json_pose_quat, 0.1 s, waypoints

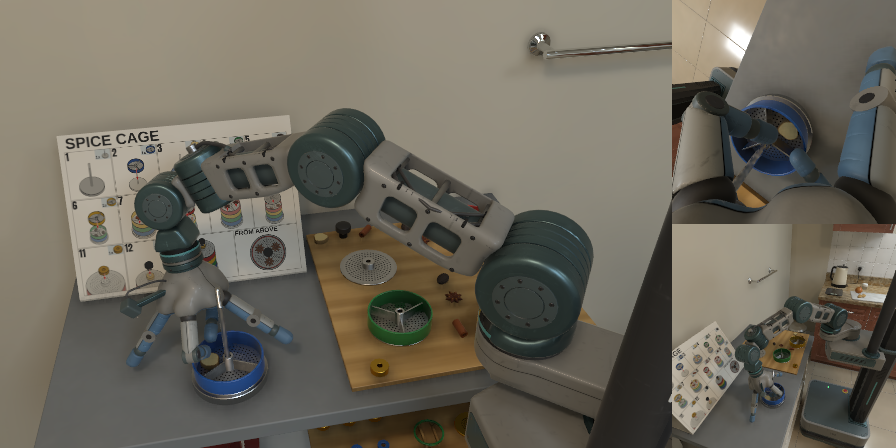R 387 514 37, -26 -12 -96, 95 -21 -24, 27, tips 0 -22 127, 123 0 139, 0 23 128, -123 0 139. Base. Camera -318 449 744, 81 -16 -56, -20 -98 -1
{"arm": {"position": [0.387, 0.514, 0.037], "rotation": [0.039, -0.764, -0.629, 0.140], "gripper": 0.027, "thumb": [0.000, -0.022, 0.127], "index": [0.123, 0.000, 0.139], "middle": [0.000, 0.023, 0.128], "ring": [-0.123, 0.000, 0.139]}, "base": [0.000, 0.000, 0.000]}

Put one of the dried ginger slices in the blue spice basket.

{"arm": {"position": [0.387, 0.514, 0.117], "rotation": [0.037, -0.766, -0.628, 0.132], "gripper": 0.034, "thumb": [0.000, -0.028, 0.127], "middle": [0.000, 0.028, 0.128], "ring": [-0.124, 0.000, 0.138]}, "base": [0.000, 0.000, 0.001]}
